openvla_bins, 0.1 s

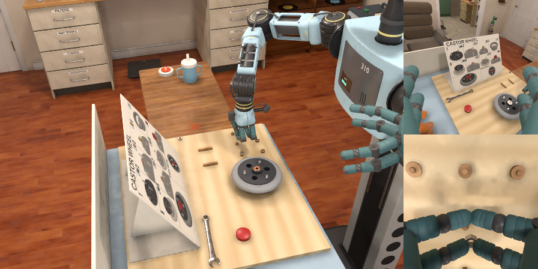R 145 15 1426, 5 79 62, 24 59 -77, 0, tips 19 -6 108, 19 7 109, -19 10 110, -19 -10 110. L 289 6 776, -87 1 49, 36 -67 65, 112, tips 19 66 131, 19 -66 131, -19 -66 131, -19 66 131. Base. Camera 942, -4 -79 -62

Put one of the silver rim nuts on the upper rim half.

133 134 113 127 113 116 0 128 128 128 128 128 128 128 128 128 128 128 128 128 128 128 128 128 128 255 128 128 128 128 128 128 128 128 128 128 128 128 128 128 128
